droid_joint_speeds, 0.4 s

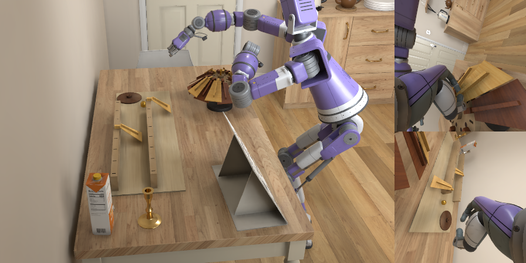R joints 130 30 -105 52 -57 38 100, 770 -179 235, 60 -16 -78, 24 97 -1, 10, tips 17 29 106, 18 65 108, 6 44 74, -10 41 66. L joints 96 26 -66 132 -127 75 171, 408 -77 201, 52 -6 -85, 11 99 -1, 0, tips 18 -36 106, 19 -55 108, 6 -45 63, -10 -43 56. Torso joints 363. Base. Camera 212 2157 1147, 15 -85 -50, -98 -18 1

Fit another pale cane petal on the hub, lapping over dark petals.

[0.00, 0.00, 0.00, 0.00, 0.00, 0.00, 0.00, 0.90, 0.000, 0.000, 0.000, 0.000, 0.000, 0.000, 0.000, 0.000, 0.000, 0.000, 0.000, 0.000, 0.00, 0.02, 0.00, -0.07, 0.14, -0.07, -0.15, 1.00, 0.000, 0.000, 0.000, 0.000, 0.000, 0.000, 0.000, 0.000, 0.000, 0.000, 0.000, 0.000, 0.000, 0.000, 0.000, 0.000]
